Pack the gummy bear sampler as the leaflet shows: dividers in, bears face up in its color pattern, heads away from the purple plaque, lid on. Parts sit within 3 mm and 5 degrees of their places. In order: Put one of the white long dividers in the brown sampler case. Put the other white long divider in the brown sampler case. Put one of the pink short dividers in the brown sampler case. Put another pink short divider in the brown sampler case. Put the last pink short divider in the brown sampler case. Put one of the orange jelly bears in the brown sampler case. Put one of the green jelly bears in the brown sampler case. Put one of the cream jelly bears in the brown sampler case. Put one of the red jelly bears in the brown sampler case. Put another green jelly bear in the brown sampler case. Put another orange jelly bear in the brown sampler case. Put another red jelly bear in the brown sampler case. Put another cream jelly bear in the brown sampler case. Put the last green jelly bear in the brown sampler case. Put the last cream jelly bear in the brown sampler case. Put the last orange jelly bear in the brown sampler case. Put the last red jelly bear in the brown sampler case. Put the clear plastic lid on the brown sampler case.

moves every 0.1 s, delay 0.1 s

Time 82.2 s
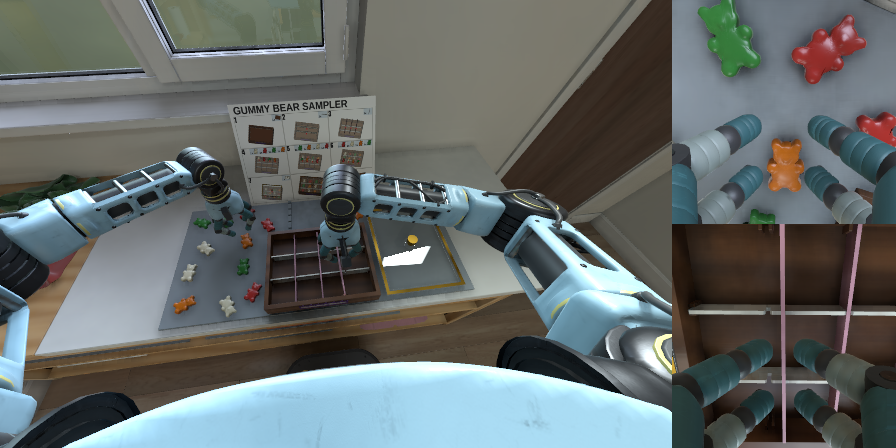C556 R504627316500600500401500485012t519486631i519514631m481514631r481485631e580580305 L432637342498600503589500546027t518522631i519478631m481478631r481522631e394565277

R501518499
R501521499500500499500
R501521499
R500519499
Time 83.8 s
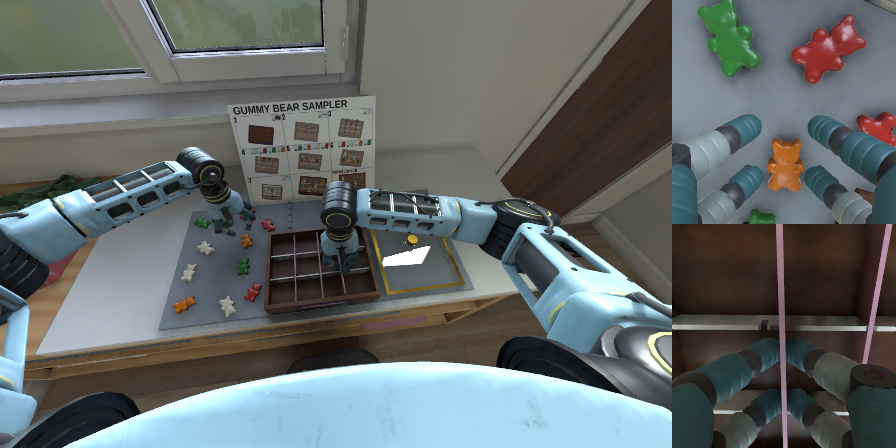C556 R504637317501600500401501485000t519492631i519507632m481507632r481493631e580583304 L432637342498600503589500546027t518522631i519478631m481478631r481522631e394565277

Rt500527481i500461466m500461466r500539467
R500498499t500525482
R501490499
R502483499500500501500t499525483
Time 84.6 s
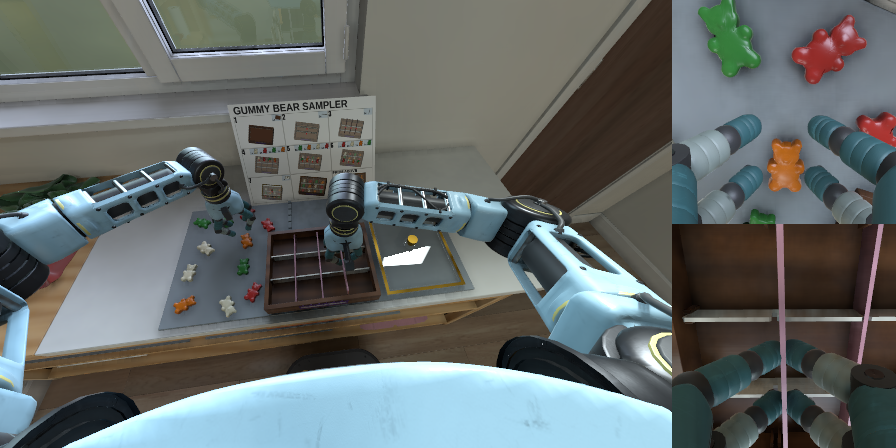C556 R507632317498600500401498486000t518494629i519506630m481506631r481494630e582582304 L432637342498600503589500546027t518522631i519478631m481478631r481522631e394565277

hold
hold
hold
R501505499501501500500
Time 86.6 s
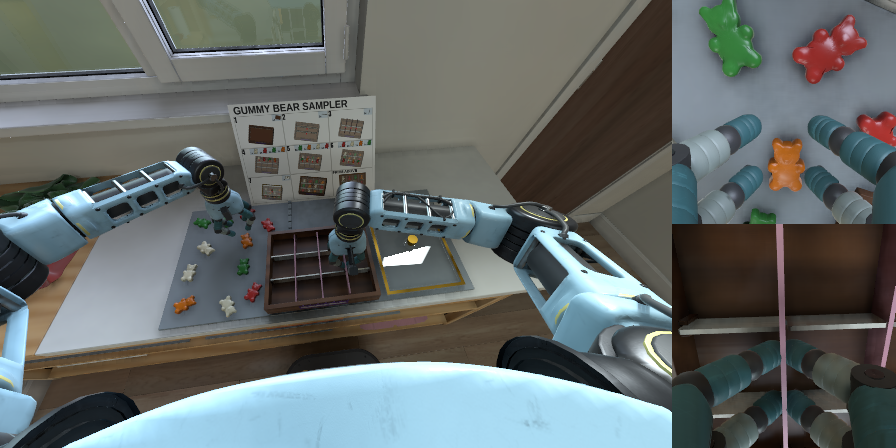C556 R508637317497600501401497489000t518494629i519506630m481506631r481494630e585583302 L432636342498600503589500546027t518522631i519478631m481478631r481522631e394565277

R500510499
R500509499
hold
hold
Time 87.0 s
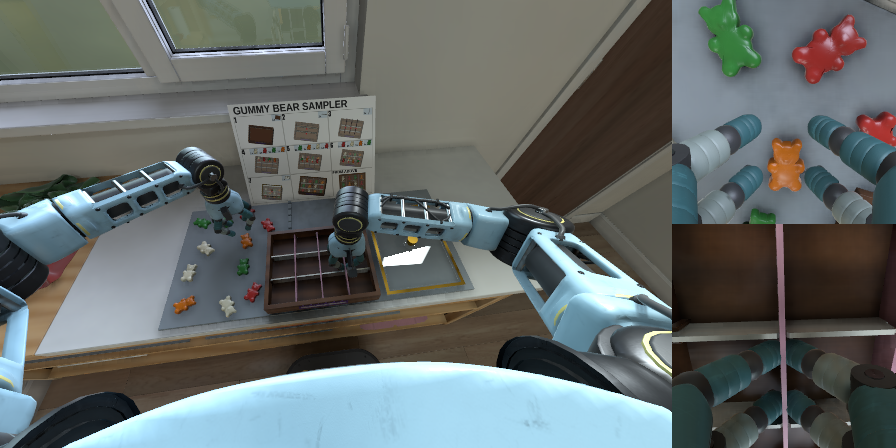C556 R508640317497600501401497489000t519493629i519505630m481506631r481494630e584584301 L431636342498600503589500546027t518522631i519478631m481478631r481522631e393565277

hold
Rt500519489i500469477m500468476r500531477
Rt500507497i500488494m500488494r500512494
Rt500499500i500501500m500501500r500499500
Rt500497500i500503500m500503500r500497500
Rt500496500i500504500m500504500r500496500
hold
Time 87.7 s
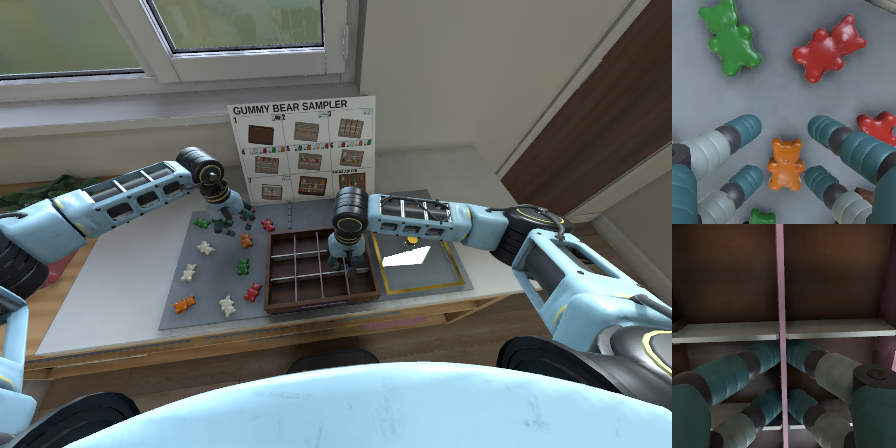C556 R508640317497600501401497489000t519492630i519507631m481508631r481492631e584585301 L431636342498600503589500546027t518522631i519478631m481478631r481522631e394565277

hold
Ri500503500m500503500r500497500
R501497499t500499501i500503500
R501489499t500498501i500503500
R501478500
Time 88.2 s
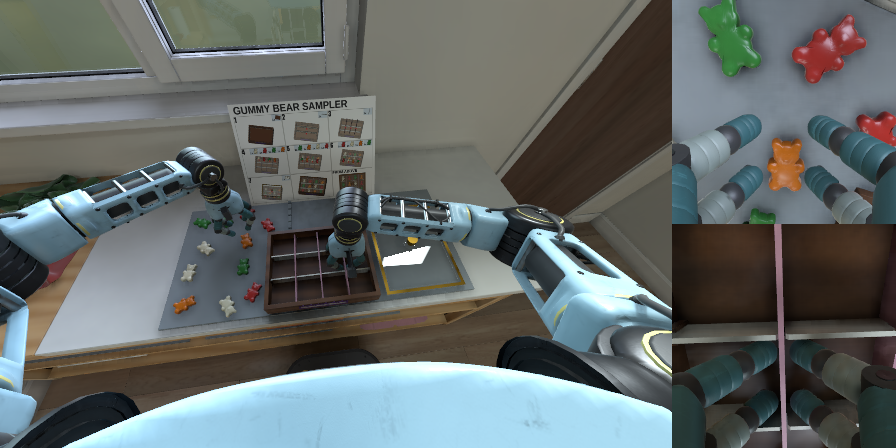C556 R508640317497600501401497489008t519488630i519512631m481512631r481488631e584585301 L432636342498600503589500546027t518522631i519478631m481478631r481522631e394565277

R503464500m500501500r500499500
R507453500
R515445502
R526444503
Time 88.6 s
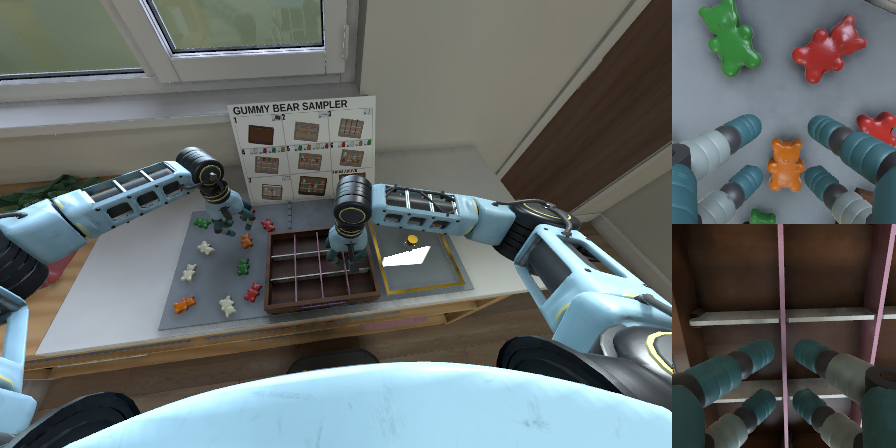C556 R508631317497600501401497489011t519487631i519514631m481514631r481487631e585581302 L432636342498600503589500546027t518522631i519478631m481478631r481522631e394565277

R541449506
R554458509499500499500
R566471511499500498500
R575482512
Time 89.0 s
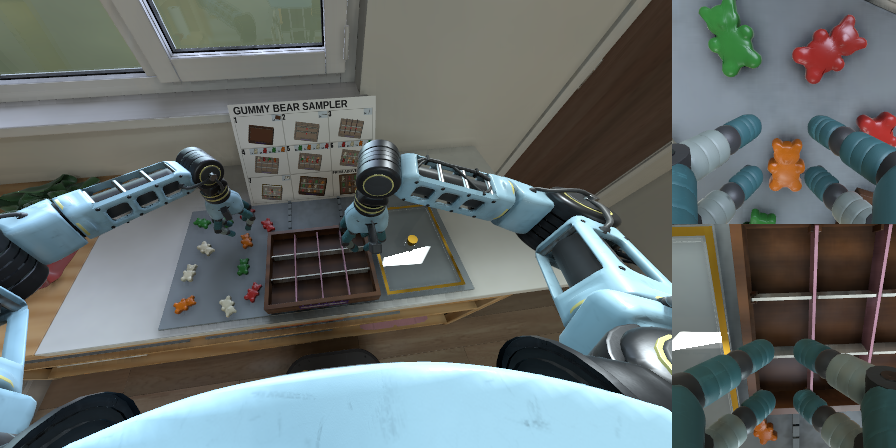C556 R517616318496600501401496489011t519487631i519514631m481514631r481486631e594574301 L432636342498600503589500546027t518522631i519478631m481478631r481522631e394565277

R580491513
R582496513500500498500
R579499513
R572499512500500497500
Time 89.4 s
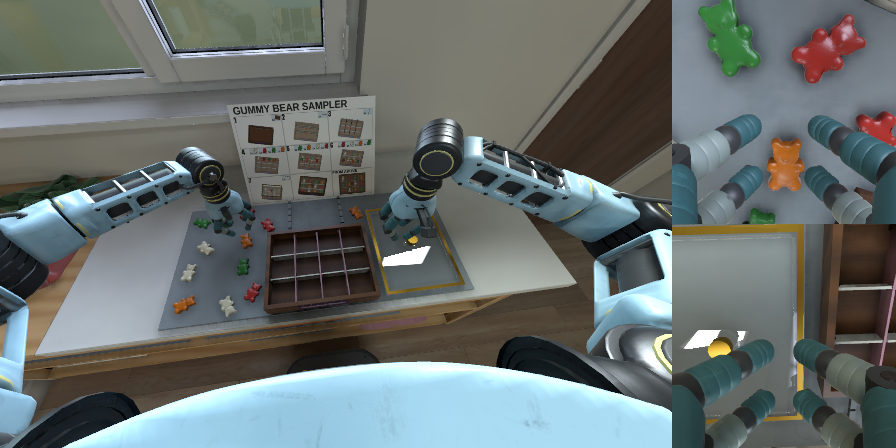C556 R542611323497600500401497489011t519487631i519514631m481514631r481486631e611568289 L431636342498600503589500546027t518522631i519478631m481478631r481522631e393565277

R559499509
R544499507
R527499503
hold
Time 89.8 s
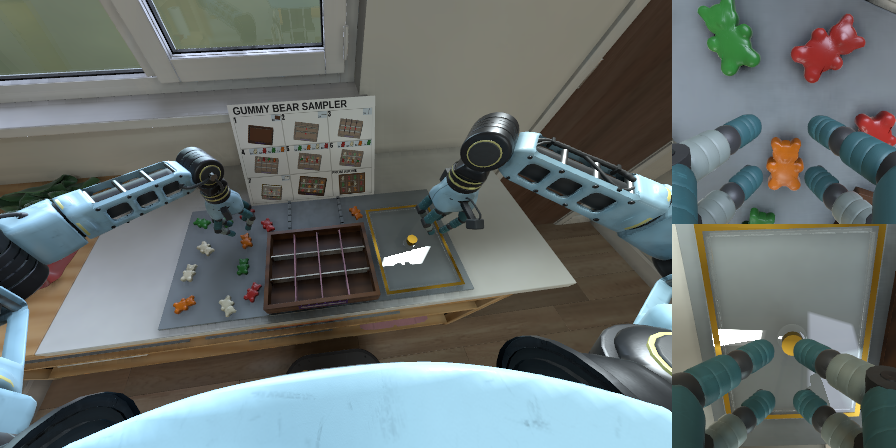C556 R562611327499600500401499489011t519487631i519514631m481514631r481486631e620562277 L431636343498600503589500546027t518522631i519478631m481478631r481522631e393565277

hold
hold
hold
hold
L501507498500501500500
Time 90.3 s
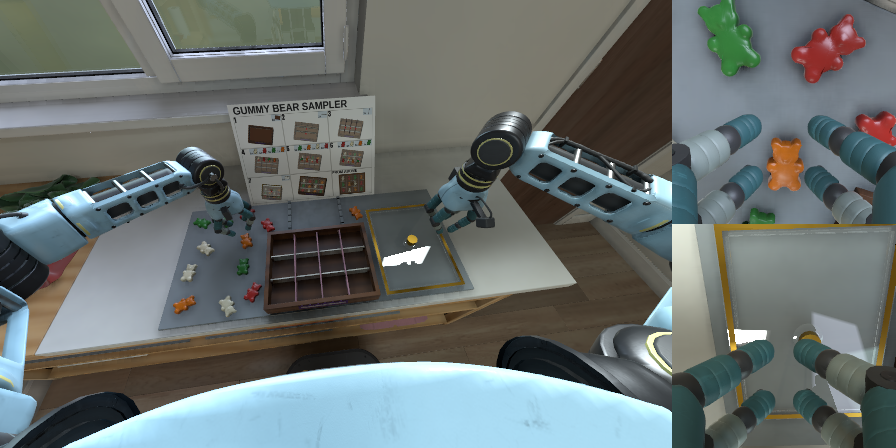C556 R565610328500600500401500489011t519487631i519514631m481514631r481486631e622561275 L431636342498600503589500546027t518522631i519478631m481478631r481522631e393565277

L502515498500502500500
L502520498
L501520499500502500500
L501517499
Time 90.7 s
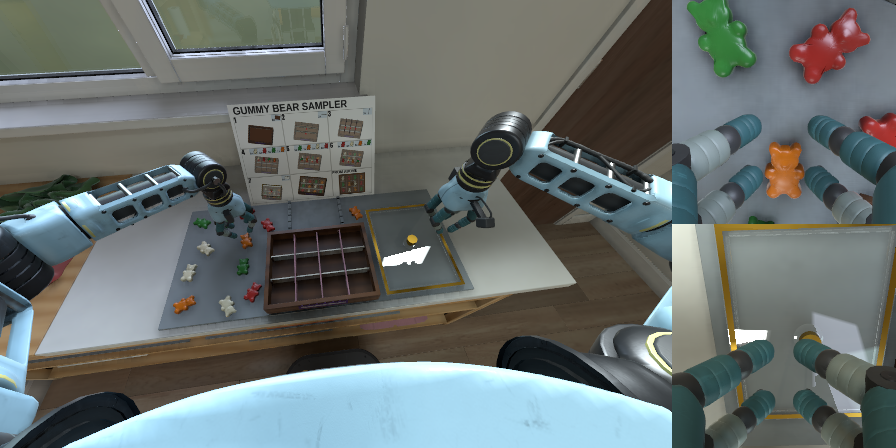C556 R565610328500600500401500489011t519487631i519514631m481514631r481486631e622561276 L432639342498600503589500545027t518522631i519478631m481478631r481522631e394566277

L500512499t500495500i500506500m500505500r500495500
L500507499
R500500499 L500504499t500495500i500506500m500505500
Lt500495500i500506500m500505500r500495500
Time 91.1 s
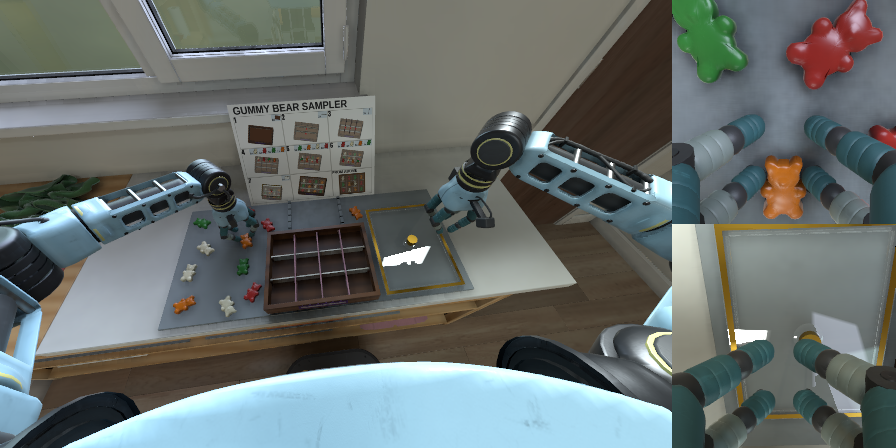C556 R565610328500600500401500489011t519487631i519514631m481514631r481486631e622561275 L432644342498600503590500543020t518519631i519482632m481481631r481519631e395568277

Lt500495500i500506500
Lt500495500i500506500m500506500r500495500
Lt500495500i500506500r500499500
Lt500495500i500506499m500502499
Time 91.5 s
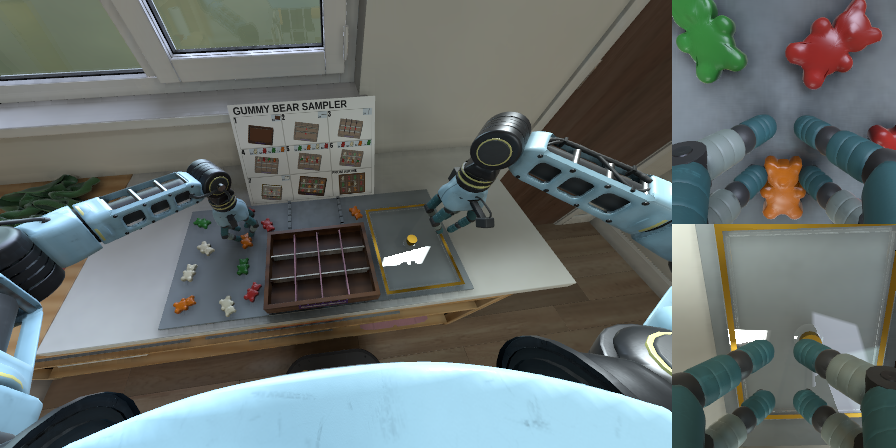C556 R565611328500600500401500489011t519487631i519514631m481514631r481486631e622561276 L432644343498600503590500543008t518513631i519488632m481481632r481518632e395568278

Lt500495500i500506499
Lt500495500i500504500
Lt500499499i500503499m500506499r500495499
L499503498t500499498i500503498m500507498r500494498
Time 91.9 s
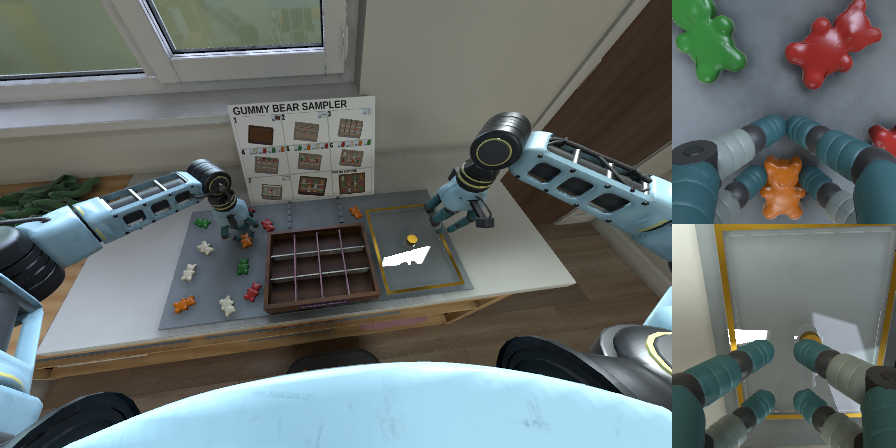C556 R565611328500600500401500489011t519487631i519514631m481514631r481486631e621561276 L432644343498600503590500543000t518507632i519494632m481481632r481518631e395568278

Lt500497498i500505497m500509498r500493498
Lt500497499i500504498
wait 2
L500501499
L500493499
L502483499501500500500
L506468499502500500500
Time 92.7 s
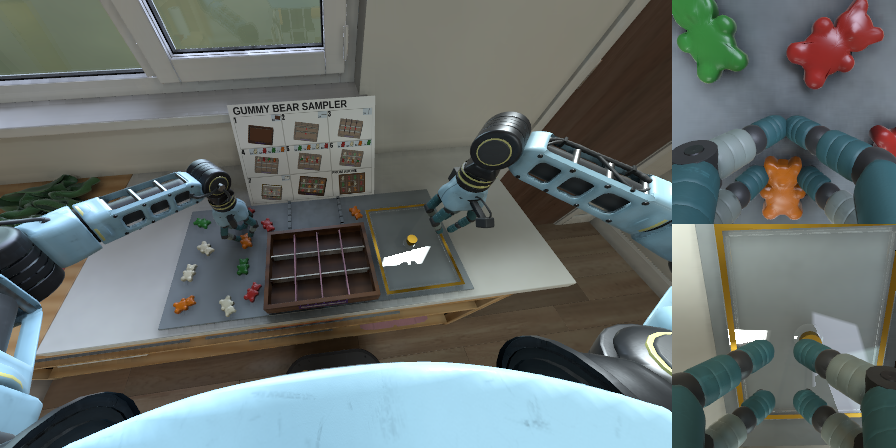C556 R565611328500600500401500489011t519487631i519514631m481514631r481486631e622561276 L432644342498600502590501543000t518507631i519495631m481483631r481517631e395568278

L514459498503501500500
L529458497504503501500
L545464496506505502500
L561476495508507503500
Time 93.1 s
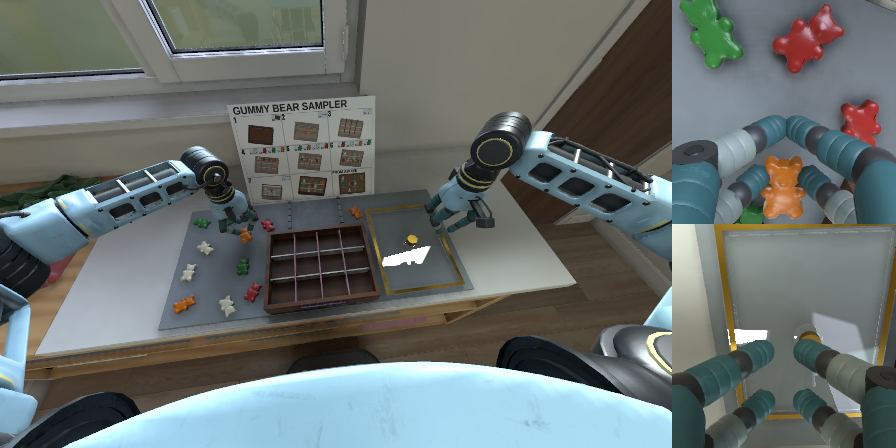C556 R565611328500600500401500489011t519487631i519514631m481514631r481486631e622561276 L436634342498600506591499542000t518507631i519495631m481483632r481517631e394564277

L573486495510508503500
L580494494511509503500
L583498493512509503500
L584499493513509502500
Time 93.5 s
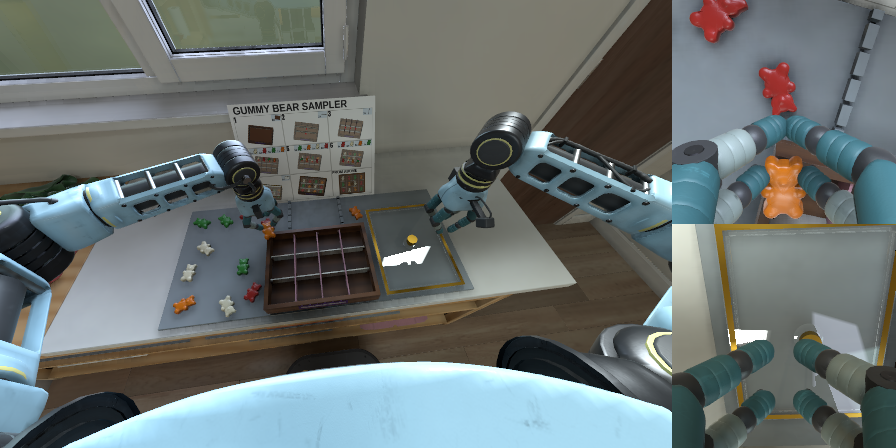C556 R565611328500600500401500489011t519487631i519514631m481514631r481486631e622561276 L456628341495599515594499535000t518507631i519495631m481483632r481517631e401564284

L584499493513510502500
L583499493513510501500
L582500493512510501500
L578500493512509501500
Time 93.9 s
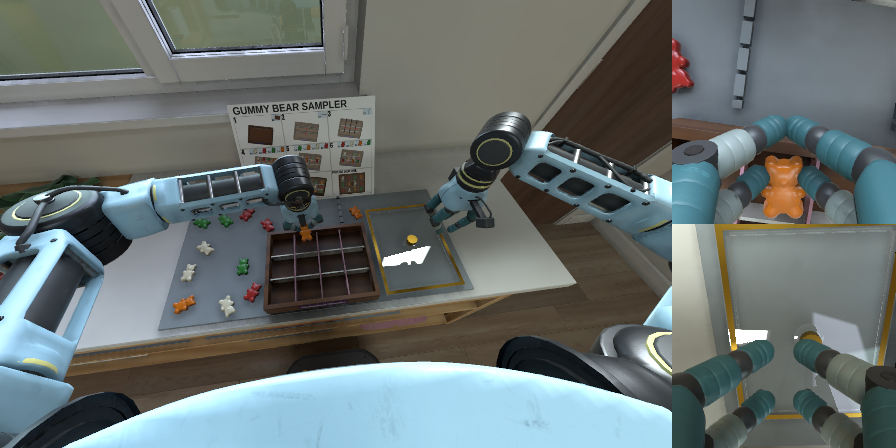C556 R565611328500600500401500489011t519487631i519514631m481514631r481486631e621561276 L483628340494596529597498525000t518507631i519495631m481483632r481517631e416566293

L571500494511508501500
L558499495510507500500
L543499496507506500500
L525499497505504499500
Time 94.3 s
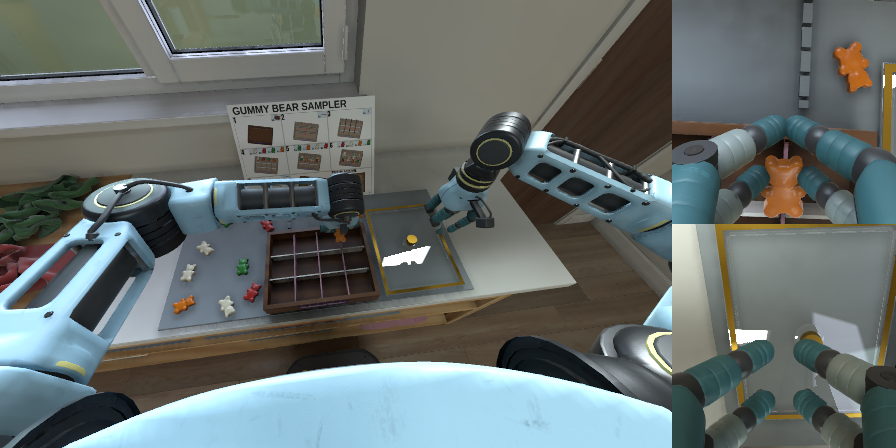C556 R565611328500600500401500489011t519487631i519514631m481514631r481486631e621561276 L506628339496592540599498516000t518507631i519495631m481483631r481517631e434567298

L512499498
hold
hold
R499499499
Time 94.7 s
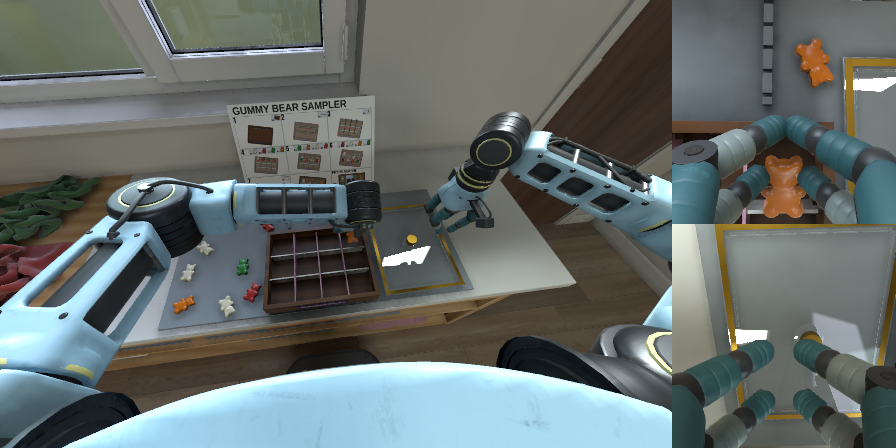C556 R565611328500600500401500489011t519487631i519514631m481514631r481486631e621561276 L512627339497590544599497513000t518507631i519495631m481483631r481517631e439567298

hold
L499501498
L499506498
L499511499501500501500
L499515499
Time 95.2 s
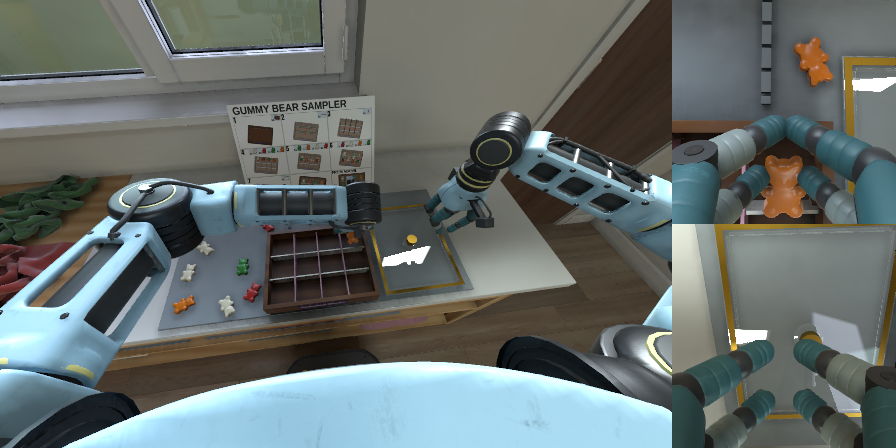C556 R565611328500600500401500489011t519487631i519514631m481514631r481486631e621561276 L512628339498590544599496513000t518507631i519495631m481483631r481517631e439568298

L499517499
L499517499501500500500
L499516499
L499511499t500501500i500499500m500504499r500496499
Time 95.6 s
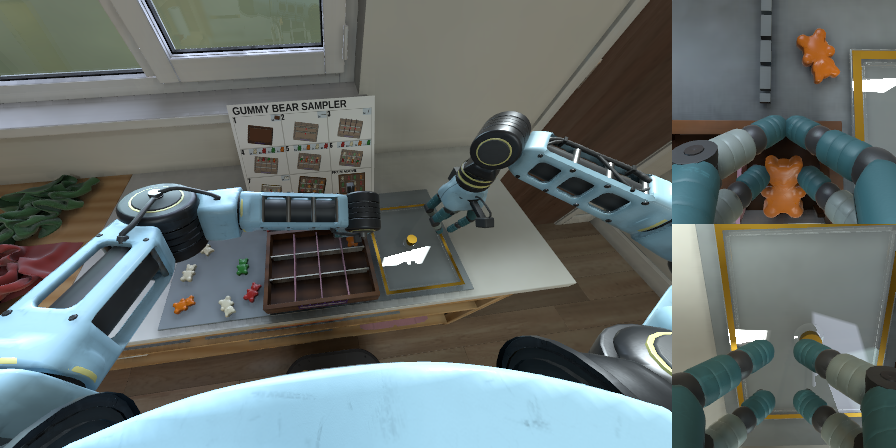C556 R565611328500600500401500489011t519487631i519514631m481514631r481486631e621561276 L512634339497589545599497513000t518507631i519495631m481483631r481517631e440570298

L499506499t500508500i500491500m500500499r500500499
Lt500512501i500486501m500497500r500503500
Lt500511500i500487500m500497499r500503499
Li500490500m500497499r500503500
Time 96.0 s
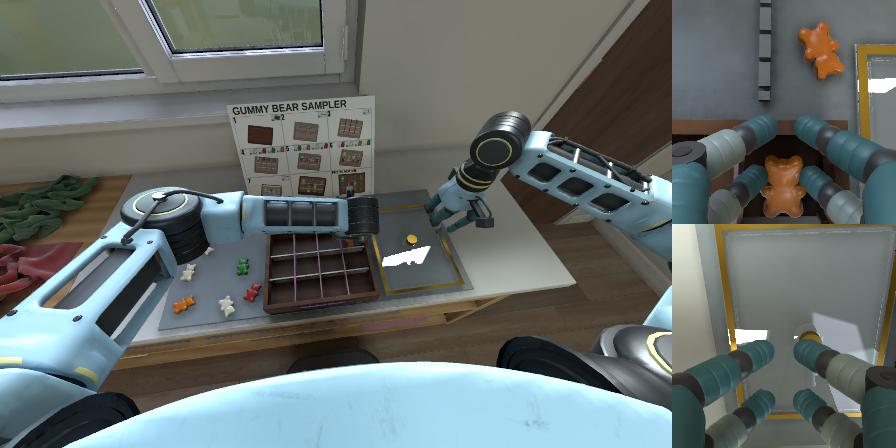C556 R565611328500600500401500489011t519487631i519514631m481514631r481486631e621561276 L512636339497589545599497513013t518516631i519487631m481481631r481519631e441571297

Li500492500m500498500
Li500494500m500499500r500501500
hold
Li500496501
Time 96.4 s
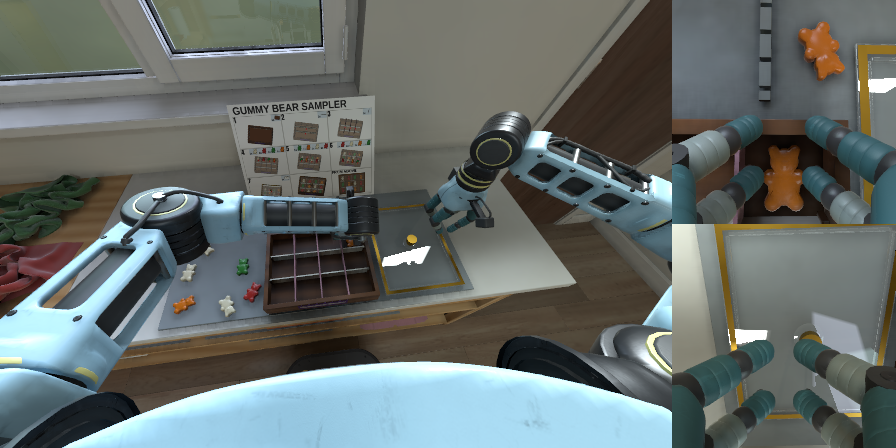C556 R565611328500600500401500489011t519487631i519514631m481514631r481486631e621561276 L512636339497589545599497513025t518520631i519479630m481479631r481520631e441571298

hold
Li500498501
Lr500501501
Li500499501
hold
L499498499i500500501
L499490499
L497480499i500500501
L489467497499500500500i500501500
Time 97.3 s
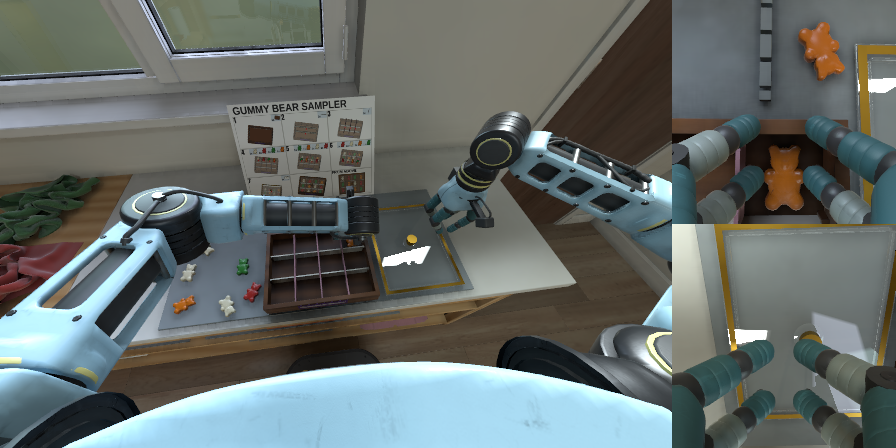C556 R565611328500600500401500489011t519487631i519514631m481514631r481486631e621561276 L512635339497589545599497513026t518520631i519478632m481479631r481521632e441571298

L476461494496500500500t500501500
L456468490493500499500i500501499
L437480487490499499500
L424490485487500499500r500500499
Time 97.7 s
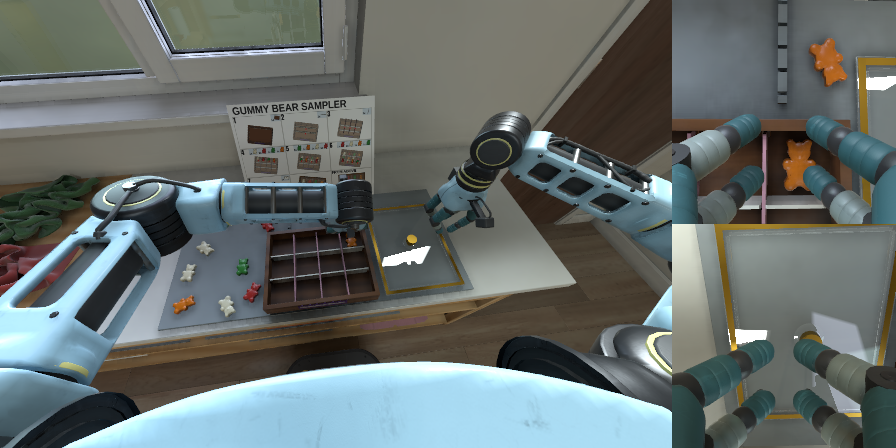C556 R565611328500600500401500489011t519487631i519514631m481514631r481486631e621561276 L508626338497590543599497512026t518521631i519478632m481479631r481521632e433566298

L418496483486500500500m500499500r500501499
L417498482485500500500
L416499482485500500500r500501500
L416500482485500500500
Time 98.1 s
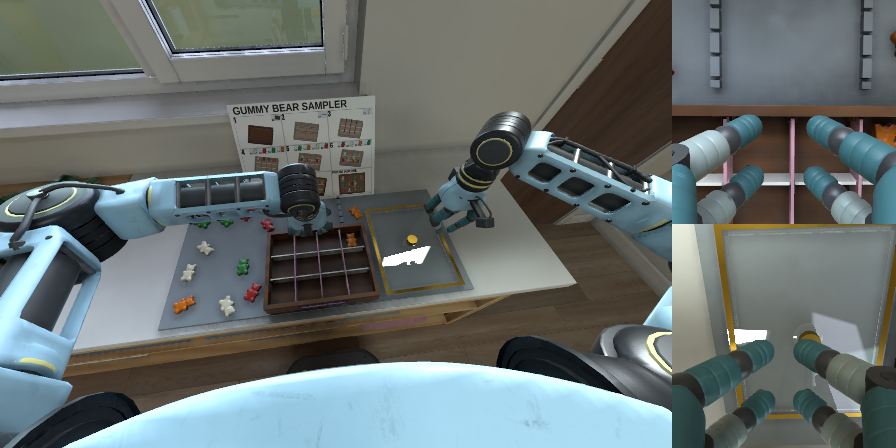C556 R565611328500600500401500489011t519487631i519514631m481514631r481486631e622561276 L483623333498595530599498513026t518521631i519479631m481479631r481521631e411563291

L416500482486500500500t500501500i500499500
L417502482486500500500
L420506482486500500500
L432519485488500500500
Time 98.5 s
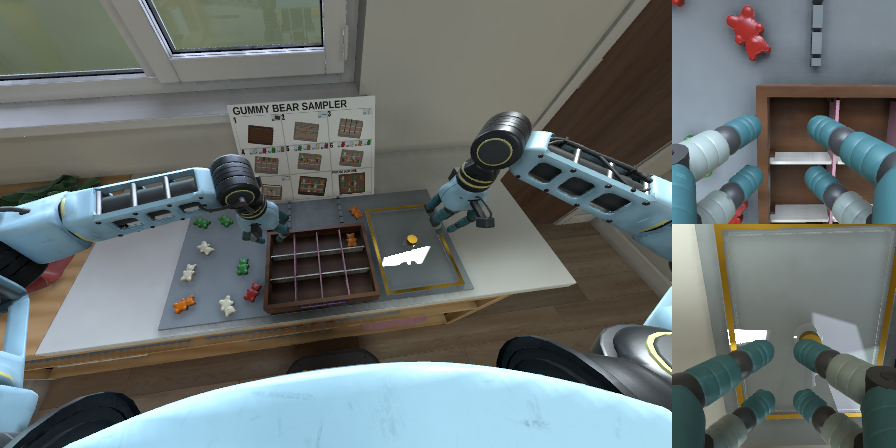C556 R565611328500600500401500489011t519487631i519514631m481514631r481486631e622561276 L457623327499599516599499513027t518522631i519478631m481478631r481522631e393561278

L447531488490500500500
L466536492
L481533495
L492523497
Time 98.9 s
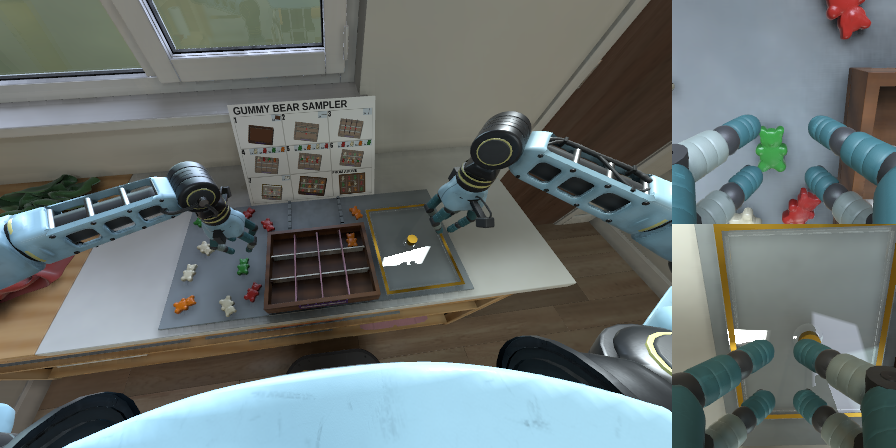C556 R565610328500600500401500489011t519487631i519514631m481514631r481486631e622561276 L439631323500600504599500512028t518522631i519478631m481478631r481522631e386562268

hold
hold
hold
hold
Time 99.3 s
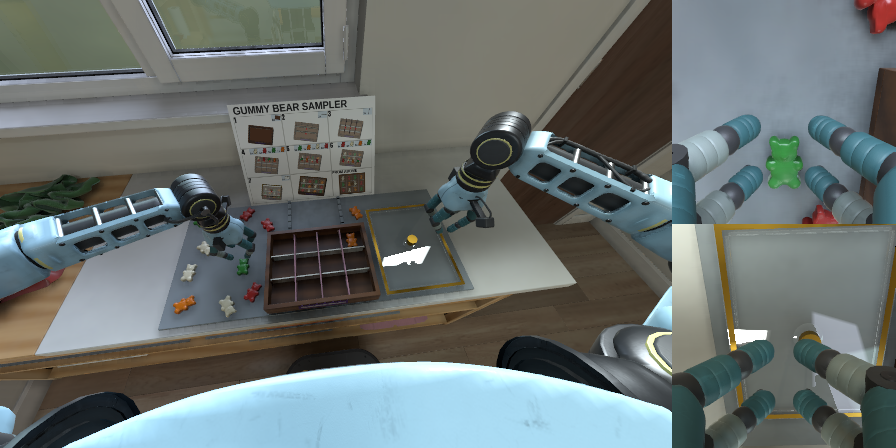C556 R565611328500600500401500489011t519487631i519514631m481514631r481486631e622561276 L437636323499600503599500512028t518522631i519478631m481478631r481522631e386564267

hold
L500507499e502500503
L500514499500499500500e502502503
Re500497501 L500519499
L500520500
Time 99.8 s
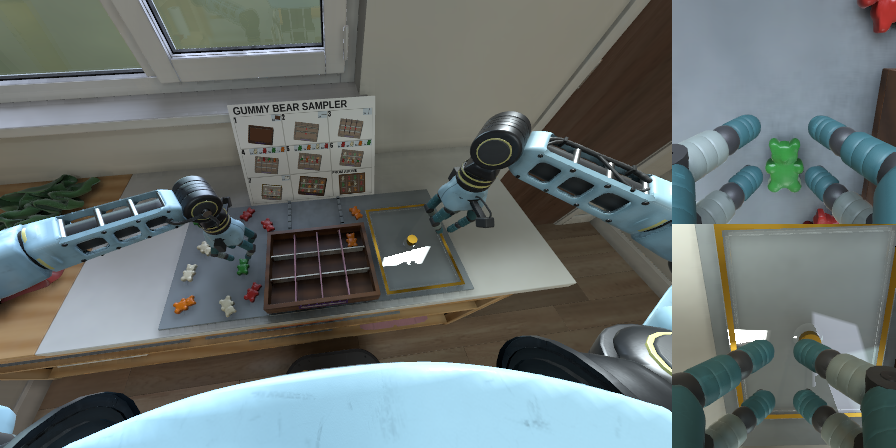C556 R565611328500600500401500489011t519487631i519514631m481514631r481486631e622561276 L437638323499600503599500513028t518522631i519478631m481478631r481522631e386564267

L500516499
L500512499t500495500i500505500m500505500r500495500
L500507499
L500504499r500495500
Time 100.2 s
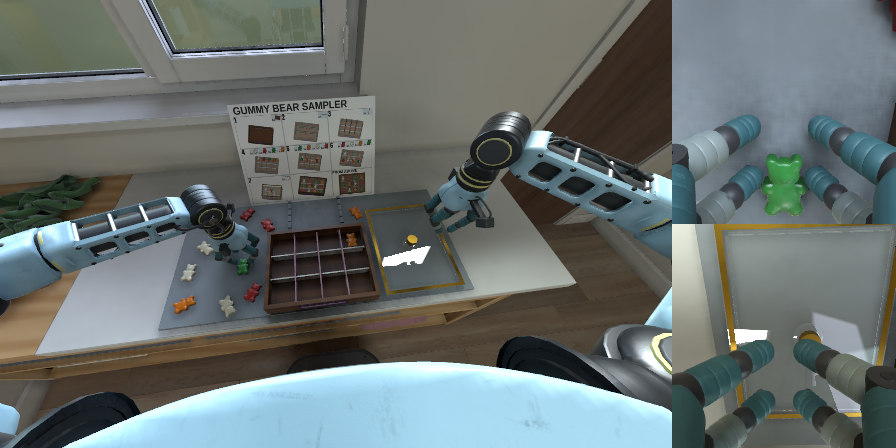C556 R565611328500600500401500489011t519487631i519514631m481514631r481486631e622560276 L437644323499600503599500513027t518521631i519479631m481479631r481521631e387566268

Lt500495500i500505500m500505500r500495500
Lt500495500i500505500m500505500r500495500
Li500505500m500501500r500495500
Lt500495500i500505500r500497499
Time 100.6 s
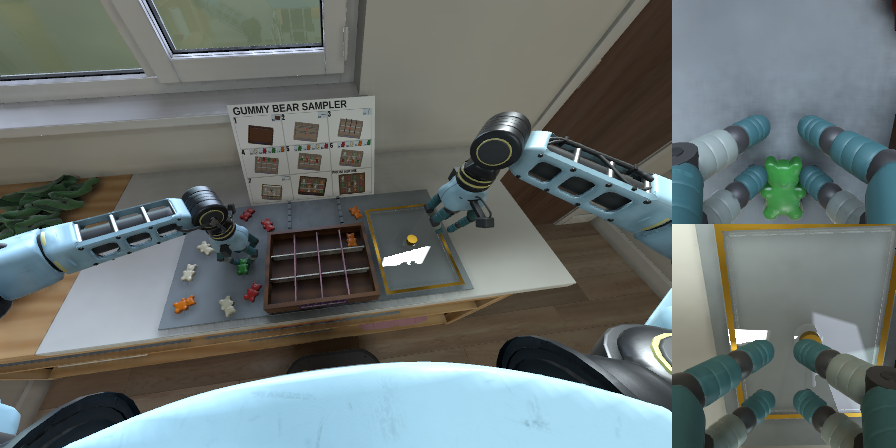C556 R565611328500600500401500489011t519487631i519514631m481514631r481486631e622560276 L437644323499600503599500513016t518516631i519484631m481481631r481518631e387566268

Lt500495500i500505500r500499499
Lt500495500i500505500m500501499
Lt500495500i500505500
L499502499t500495500i500505500
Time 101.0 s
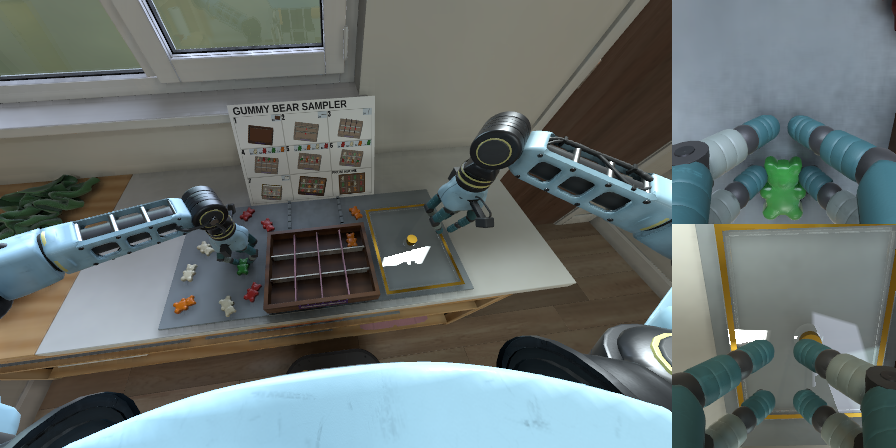C556 R565611328500600500401500489011t519487631i519514631m481514631r481486631e622560276 L437644323499600503599500513003t518509631i519490631m481481631r481518631e387566268

Lt500499500i500501500m500502500r500498500
Lt500499499i500503498m500505499r500496499
Lt500498499i500505498m500506499r500494499
Lt500497499
hold
L499500499m500505499
L499491499
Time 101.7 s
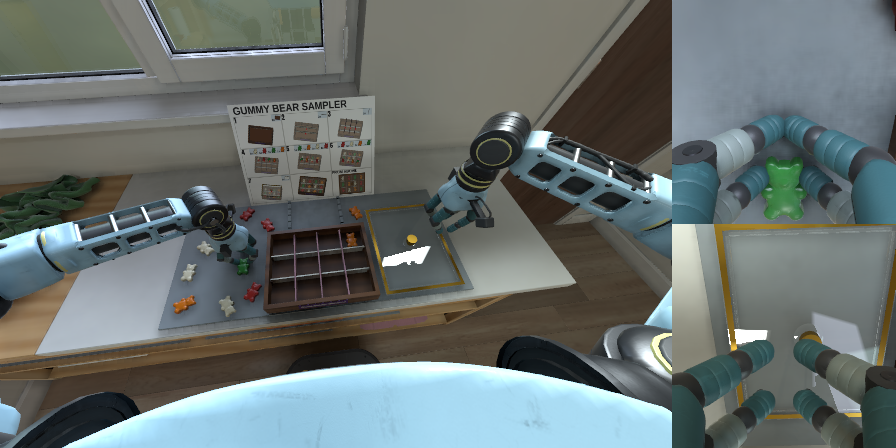C556 R565611328500600500401500489011t519487631i519514631m481514631r481486631e621560276 L437644323499600503599500513000t518506631i519493631m481483631r481518631e387566268

L501480499
L508465501502500500500
L518456503504500500500
L537459507507500501500
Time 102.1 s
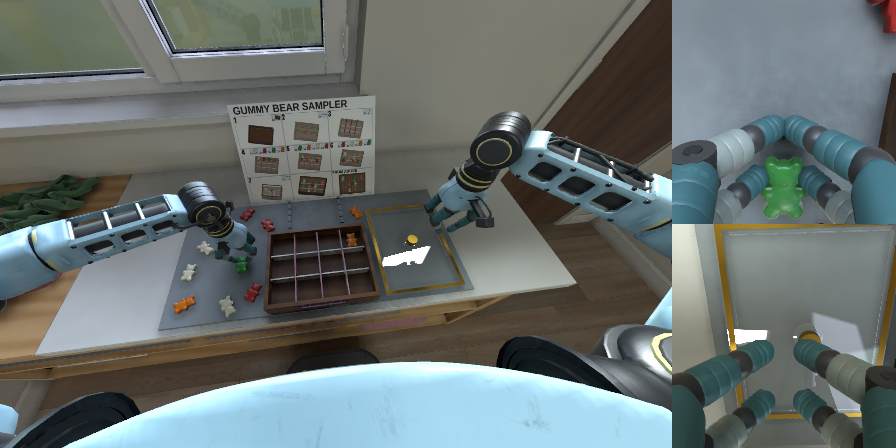C556 R565611328500600500401500489011t519487631i519514631m481514631r481486631e622560276 L438640323499600504599500514000t518506631i519493631m481483631r481517631e386564268

L554467511510500502500
L570480514513500502500
L580489516515500502500
L585496517517500502500e555508548
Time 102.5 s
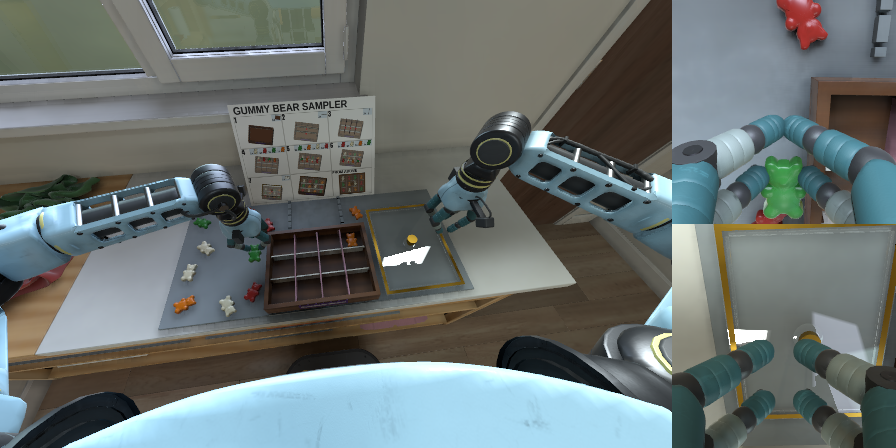C556 R565610328500600500401500489011t519487631i519514631m481514631r481486631e622560276 L449629326498599511599500513000t518506631i519493631m481483631r481517631e391563275

L587498517518500502500e562507546
L584499516517501501500
L578500515516501501500
L564500512514501500500
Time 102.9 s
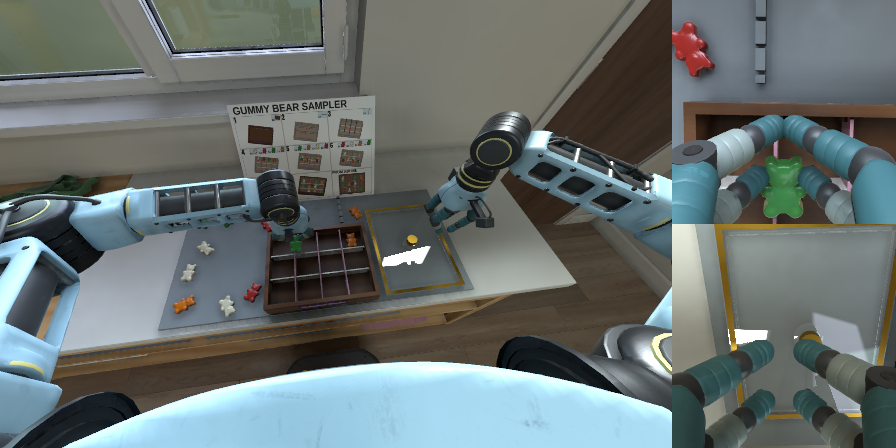C556 R565611328500600500401500489011t519487631i519514631m481514631r481486631e622560276 L478628333495595530599501514000t518506631i519493631m481483631r481517631e409565290

L549500508511501500500
L529500504
hold
hold
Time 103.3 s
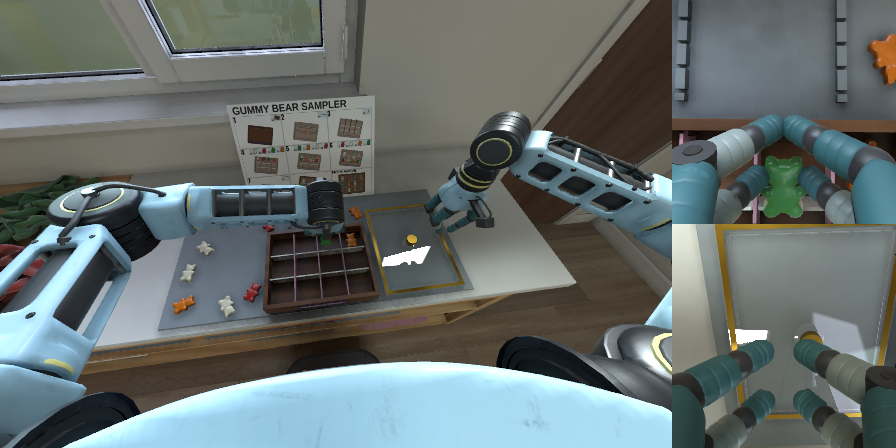C556 R565611328500600500401500489011t519487631i519514631m481514631r481486631e621560276 L495628336494591541599501513000t518506631i519493631m481483631r481517631e424567296

hold
L500499499
hold
L500500499
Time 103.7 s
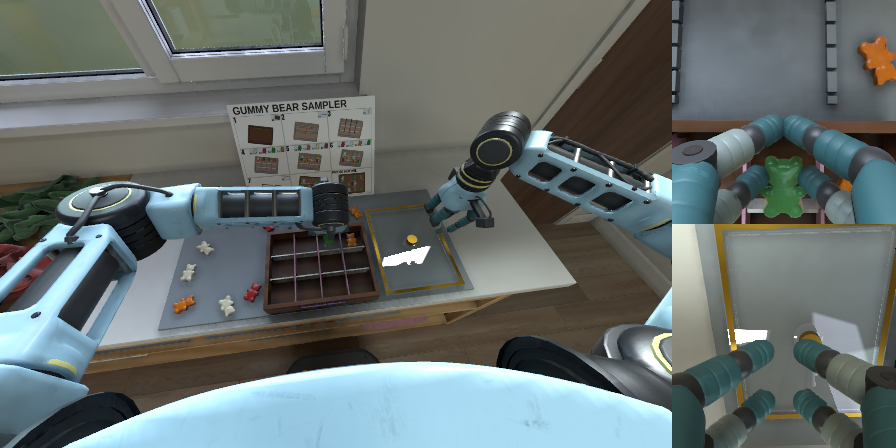C556 R565611328500600500401500489011t519487631i519514631m481514631r481486631e621560276 L497628337494590542599500513000t518506631i519493631m481483631r481517631e426567296

L499505500
L499511500501499500500
L499516500
L499518500
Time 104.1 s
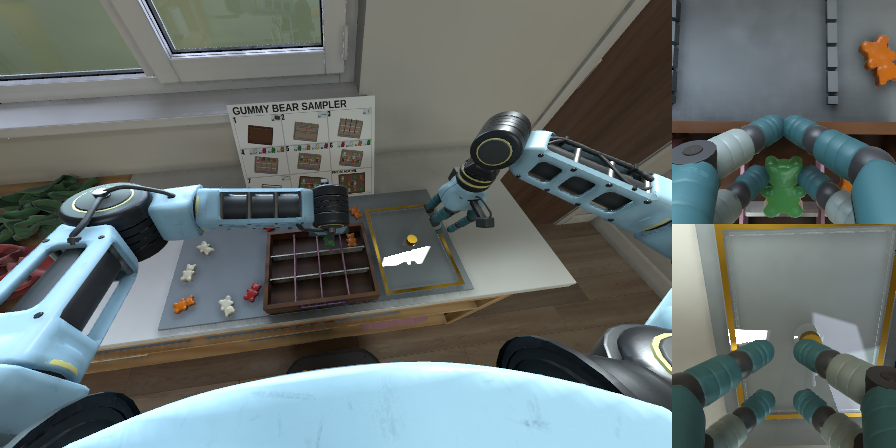C556 R565611328500600500401500489011t519487631i519514631m481514631r481486631e621560276 L497630337494590543599500513000t518506631i519493631m481483631r481517631e426568296

L499518499
L499516499t500498499
L499511499t500502499i500499499m500503499r500497499
Lt500509500i500492500m500499500r500501500
